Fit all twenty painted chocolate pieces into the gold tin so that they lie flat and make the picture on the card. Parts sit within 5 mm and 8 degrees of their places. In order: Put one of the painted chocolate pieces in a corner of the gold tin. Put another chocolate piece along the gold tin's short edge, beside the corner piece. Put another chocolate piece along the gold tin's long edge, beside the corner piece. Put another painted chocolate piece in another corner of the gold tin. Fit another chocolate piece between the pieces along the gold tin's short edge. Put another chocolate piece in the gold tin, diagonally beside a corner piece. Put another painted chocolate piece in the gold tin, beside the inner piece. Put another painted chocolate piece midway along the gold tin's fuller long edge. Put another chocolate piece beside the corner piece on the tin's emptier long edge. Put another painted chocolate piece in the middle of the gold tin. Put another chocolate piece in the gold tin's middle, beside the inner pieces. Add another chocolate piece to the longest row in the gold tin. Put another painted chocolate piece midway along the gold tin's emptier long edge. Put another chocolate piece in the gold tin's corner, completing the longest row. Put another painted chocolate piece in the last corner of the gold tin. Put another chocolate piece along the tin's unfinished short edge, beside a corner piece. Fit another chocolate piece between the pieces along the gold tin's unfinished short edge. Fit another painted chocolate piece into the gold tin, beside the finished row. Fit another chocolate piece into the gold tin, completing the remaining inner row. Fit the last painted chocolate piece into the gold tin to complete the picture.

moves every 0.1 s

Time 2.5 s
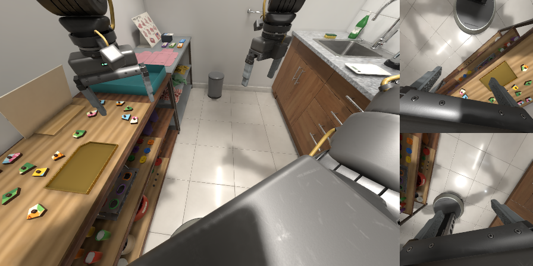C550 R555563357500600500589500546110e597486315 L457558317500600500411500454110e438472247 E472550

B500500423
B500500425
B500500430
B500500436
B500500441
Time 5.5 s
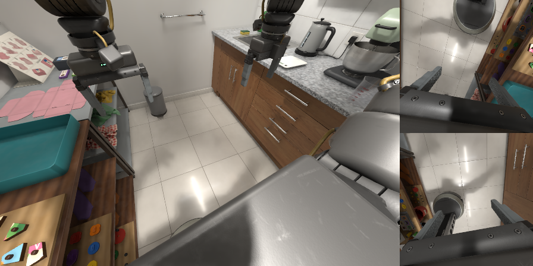C550 R555563357500600500589500546110e601486309 L456558316500600500411500454110e440472246 E472550

B565500500
B561500500
B557500501
B551500501
B545500500
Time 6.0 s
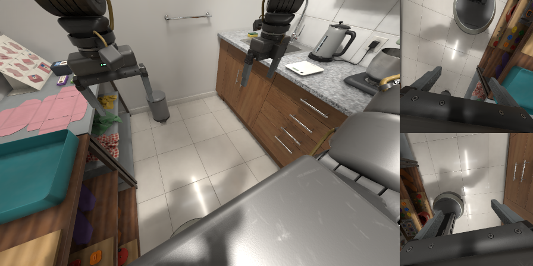C550 R555563357500600500589500546110e601486310 L456558316500600500411500454110e440472246 E472550

B538500500
B530500500
B522500500
B514500500
hold
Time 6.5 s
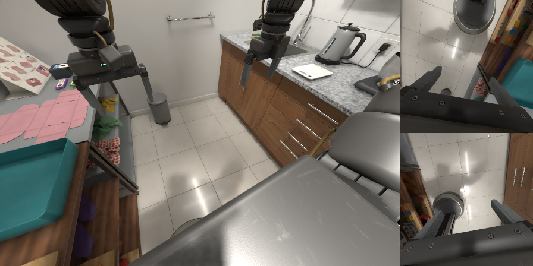C550 R555563357500600500589500546110e600486312 L456558316500600500411500454110e439472248 E472550

hold
hold
B500500500 E507499
E527496
E558491
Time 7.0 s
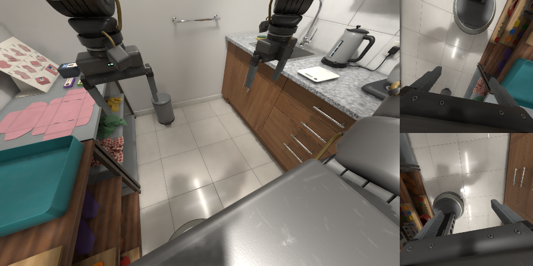C549 R562563354500600500591500541110e604486307 L462558319500600500409500459110e440472252 E475549

E591486
E620482
E640479
E649478
E646479
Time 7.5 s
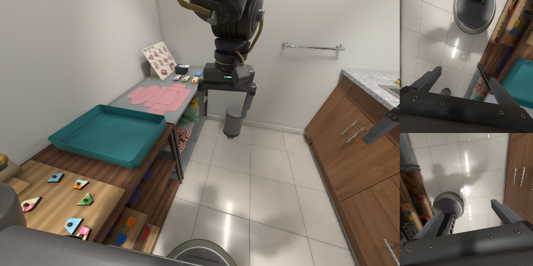C543 R629565289500600500597500476110e633488226 L528561324500600500403500524110e470475285 E514543

E631481
E605484
E571489
hold
hold
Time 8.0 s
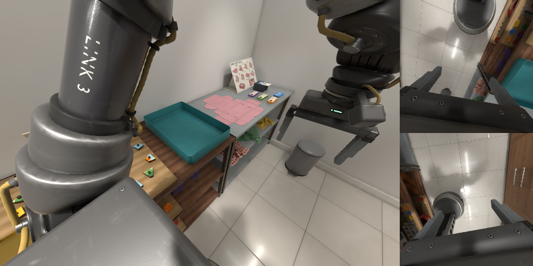C539 R644567226500600500576500435110e620490168 L569563302500600500424500564110e500476293 E540540

hold
hold
hold
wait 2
B500500502
B500500508
